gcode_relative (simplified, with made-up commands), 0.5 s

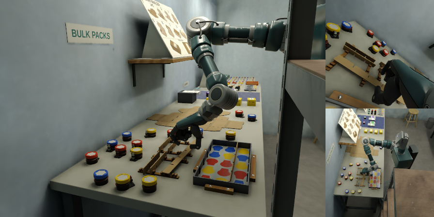R 444 -44 37, 10 -3 -99, 94 -34 10, 21, tips 17 22 106, 17 72 107, 6 44 74, -10 40 66, -21 39 60. Base. Camera 427 739 367, 11 -97 -23, -99 -11 -3

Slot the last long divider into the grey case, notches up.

G91 G1 X3.5 Y-1.6 Z-19.3 A0.7 B2.0 C-0.6 S21.2
